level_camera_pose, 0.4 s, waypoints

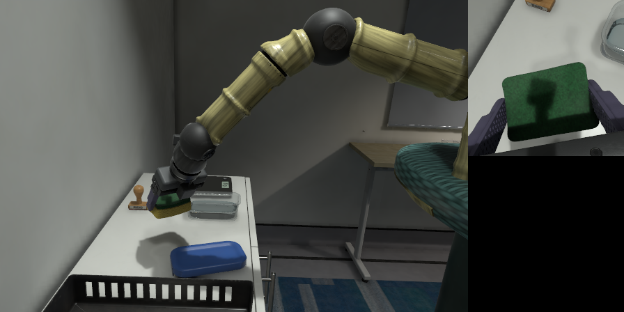R -146 361 769, -36 81 46, 80 2 60, 85. Camera 479, 1 30 95, 100 -4 0
R464590442464581546580502560085

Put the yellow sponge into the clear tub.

R479588465484581556596501527084
